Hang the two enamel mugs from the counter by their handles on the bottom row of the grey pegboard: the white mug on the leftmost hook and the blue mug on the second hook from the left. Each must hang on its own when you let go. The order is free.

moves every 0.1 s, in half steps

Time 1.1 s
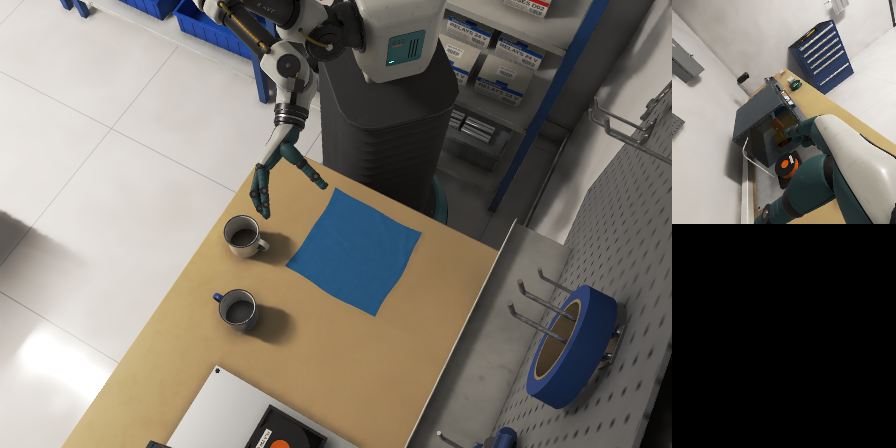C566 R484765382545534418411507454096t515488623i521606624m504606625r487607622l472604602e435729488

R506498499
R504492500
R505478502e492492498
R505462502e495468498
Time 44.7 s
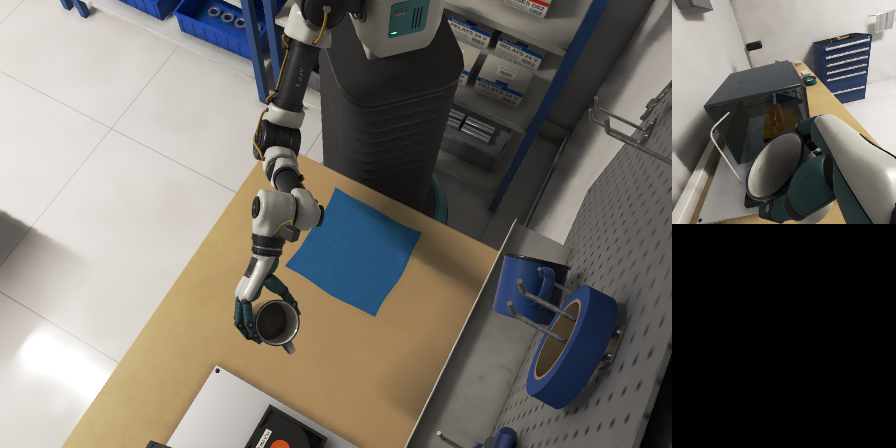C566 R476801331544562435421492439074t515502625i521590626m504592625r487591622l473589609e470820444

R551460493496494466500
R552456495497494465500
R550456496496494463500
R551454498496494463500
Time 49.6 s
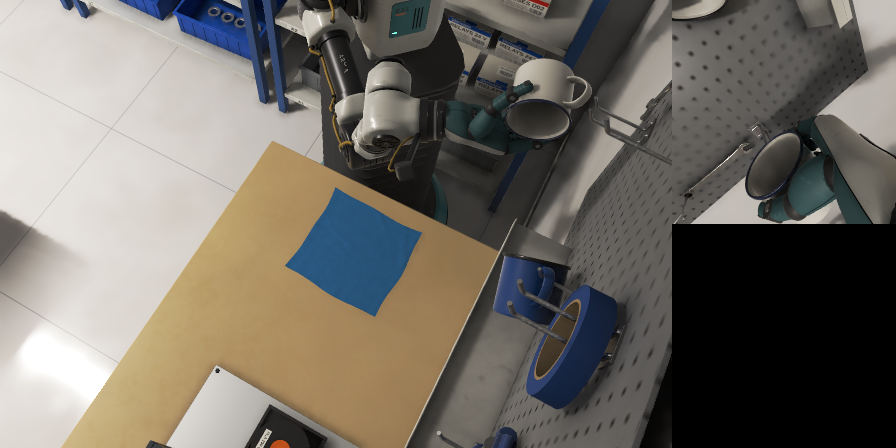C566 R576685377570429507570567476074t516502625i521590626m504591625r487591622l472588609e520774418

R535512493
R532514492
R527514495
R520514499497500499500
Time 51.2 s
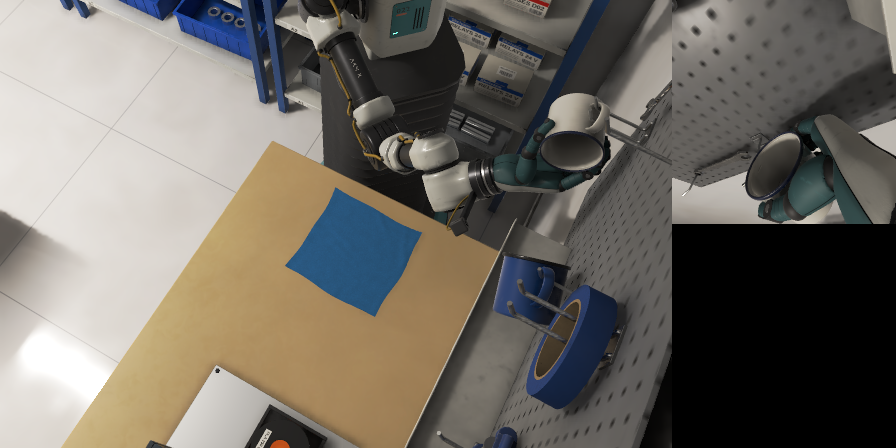C566 R590696371532408523592524468074t515502625i521590626m504591626r488591622l472589609e531789427

hold
hold
hold
Rt499516500i500491500m500497500r500498500l500501500
Rt499500500i500499500m500499500r500500501l500501500
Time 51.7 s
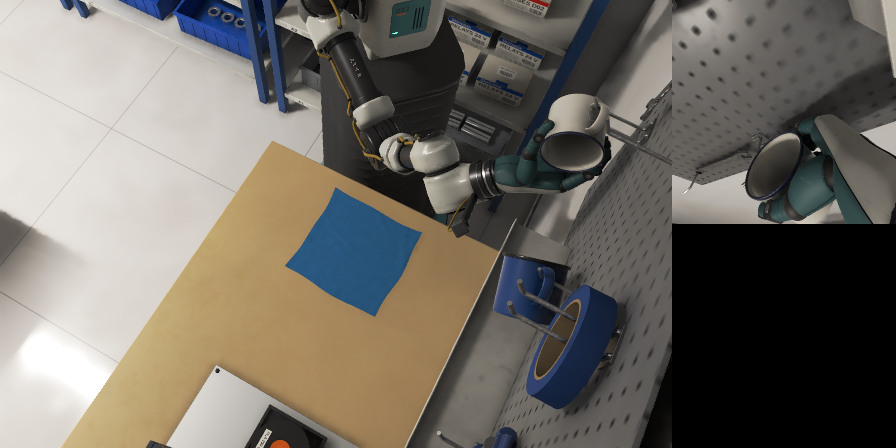C566 R590696371531408523592523468075t515501625i522590626m504592626r488591622l472589609e531789427

Rt500498500i500502500m500502500r500502500l500502499
R500498504t500496500i500504500m500504500r500504500l500503499
Rt500495500i500505501m500509500r500509499l500509496
Rt500494500i500507500l500508497
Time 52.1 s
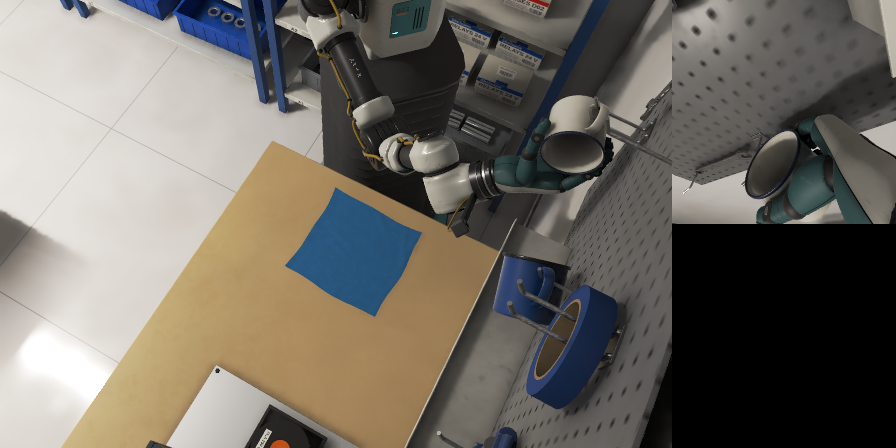C566 R590697371531408523592523468087t515495625i522597626m504598626r488599622l473593608e531789427

Rt500497500l500508496
Ri499503499l499506497
R502500504
R499508503
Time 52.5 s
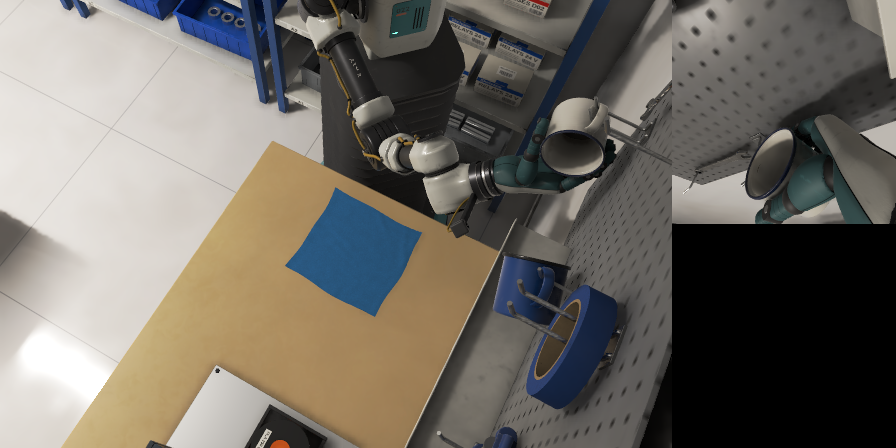C566 R590697371531408523592523468092t515493625i521600625m504601626r488601621l473597606e531790427

R496522500
R489534497
R485544497
R479544500
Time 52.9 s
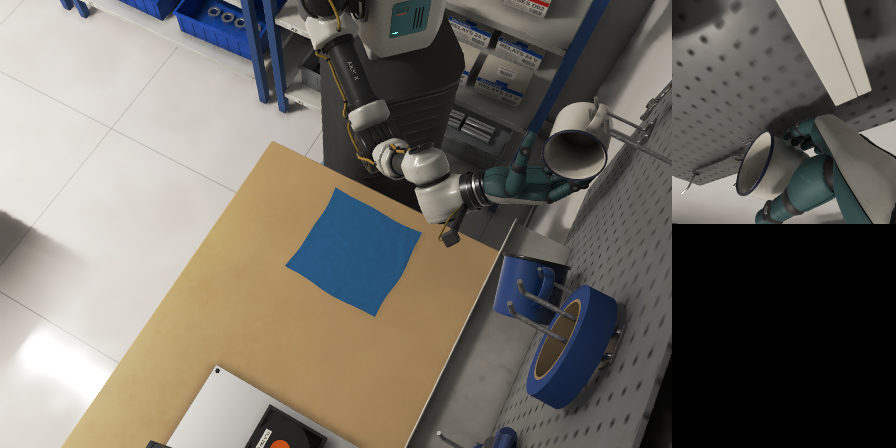C566 R587705370531408523592523468092t515493625i521601625m504601626r488601621l473598606e528795428

R467538511
R451526526
R436516537t500494499i500505499m500505500r500505500l499506497
R428510543
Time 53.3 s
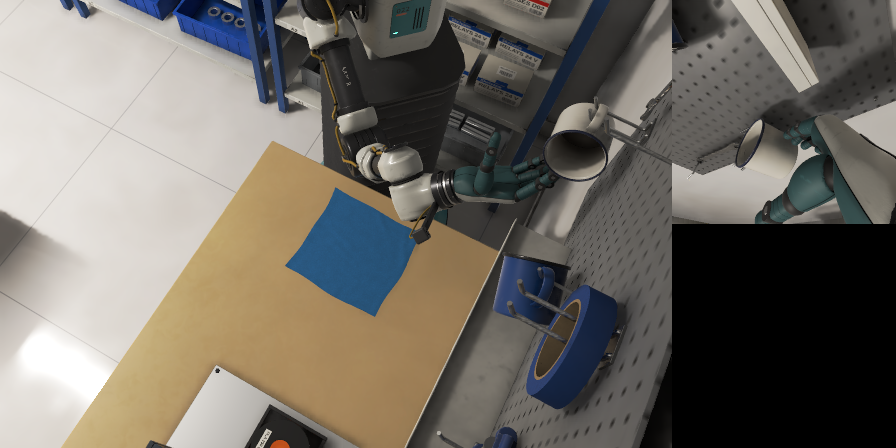C566 R575711375532408523592523468096t515490624i521604625m504604626r488604621l472601604e521804430

R431508541r500504500l499506497
R442506535
R458504527
R476502519
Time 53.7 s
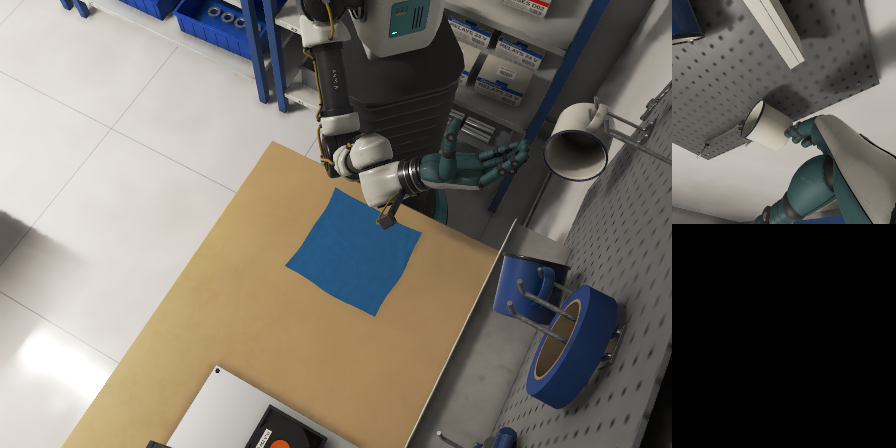C566 R563713382532408523592523468096t515488623i521606624m504606626r488607621l472605602e509812432

R489500513
hold
hold
hold
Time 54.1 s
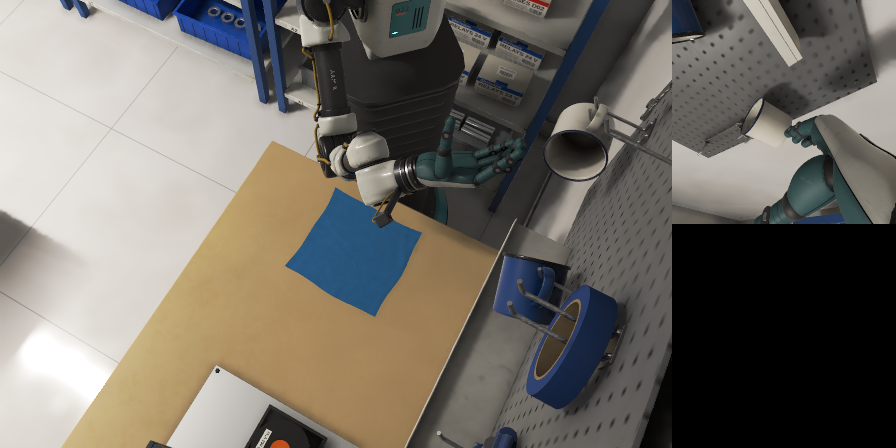C566 R562713382531408523592523468096t515488623i521606624m504606626r488607621l472605602e507813432

hold
hold
hold
hold
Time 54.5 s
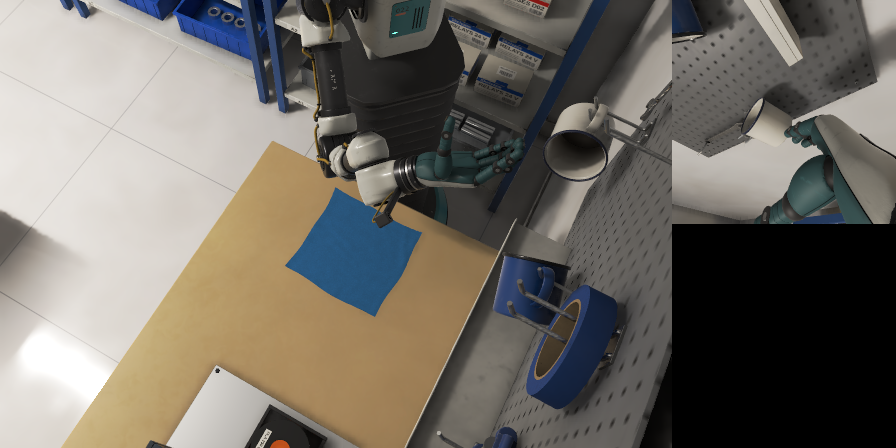C566 R562713382531408523592523468096t515488623i521606624m504606626r488607621l472605602e507812432

hold
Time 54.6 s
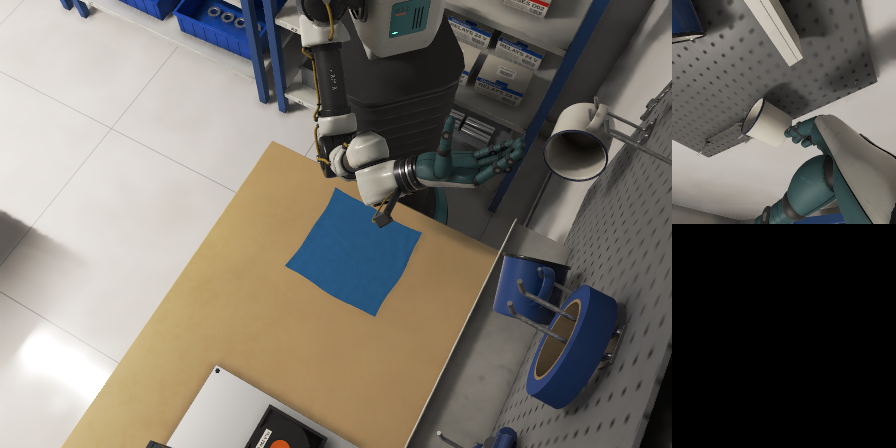C566 R562713382531408523592523468096t515488623i521606624m504606626r488607621l472605602e507812432

hold
hold
hold
hold
R502496504
done
